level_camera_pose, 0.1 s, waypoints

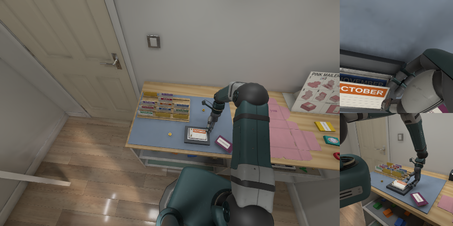R 251 812 383, -42 46 -78, 43 86 27, 15, tips 15 31 124, 23 61 126, 4 61 125. Base. Head 26 57. Camera 875, 0 84 54, 100 0 0
R563703346458546422543586527015t500500500i500500500m500500500 B500500500 E500500

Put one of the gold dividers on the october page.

R568700346455554429546582534013t500501500i499500500 E499500
